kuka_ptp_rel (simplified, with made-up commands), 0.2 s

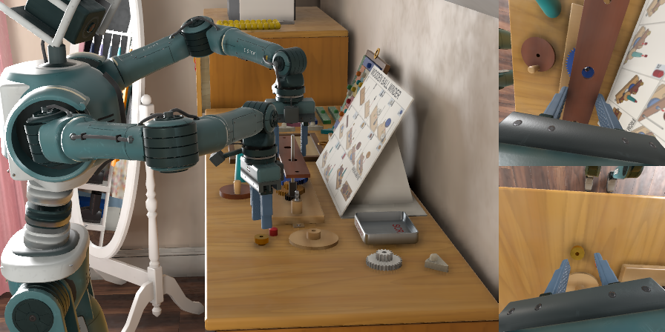R joints 100 46 -99 108 -86 86 -134, 442 -185 1083, 2 0 -100, -27 96 -1, 46. L joints 113 20 -111 77 -66 83 141, 528 93 1144, 0 1 -100, 100 -1 0, 51. Torso joints 500. Base. Camera 333 -1754 1660, 5 96 -28, 100 -6 -1

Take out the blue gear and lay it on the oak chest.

R: PTP_REL {A1 1.10, A2 -3.98, A3 1.75, A4 0.69, A5 -1.12, A6 -0.73, A7 4.92}
L: PTP_REL {A1 3.43, A2 -0.77, A3 2.11, A4 -3.20, A5 2.44, A6 5.14, A7 -1.54}
L: GRIP(41.5)
